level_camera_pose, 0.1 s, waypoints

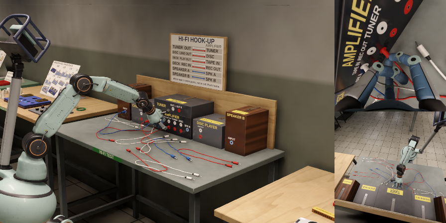R -17 702 2437, 49 75 45, -54 66 -51, 12, tips 0 28 100, 8 0 142, -7 0 142. Base. Camera 745, 0 24 97, 100 0 0
R496676859549575545446566449012t500500500i500500500m500500500 B500500500

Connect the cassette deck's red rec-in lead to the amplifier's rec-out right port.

R495676859549575545446566449006i497503497m503502498 B500500499
